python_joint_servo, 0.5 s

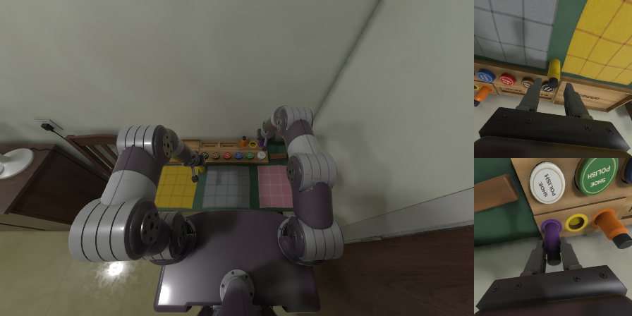R joints -4 57 20 70 -11 11 14, 622 -158 85, 39 -1 -92, 0 100 -1, 30. L joints 2 -3 81 81 -47 -1 46, 431 201 119, 37 1 -93, -2 100 0, 45. Torso joints 785. Base. Head 0 58. Camera 12 0 846, 53 0 -85, 0 -100 0
right.servo_j([-0.069, 0.992, 0.342, 1.222, -0.187, 0.184, 0.250])
right.gripper.move(0.030)
left.servo_j([0.036, -0.047, 1.406, 1.407, -0.818, -0.009, 0.807])
left.gripper.move(0.045)
torso.move(0.785)
base.move(0.000, 0.000, 0.000)
head.move(0.002, 1.010)

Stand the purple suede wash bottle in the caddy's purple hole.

right.servo_j([-0.069, 1.021, 0.348, 1.200, -0.200, 0.172, 0.263])
right.gripper.move(0.028)
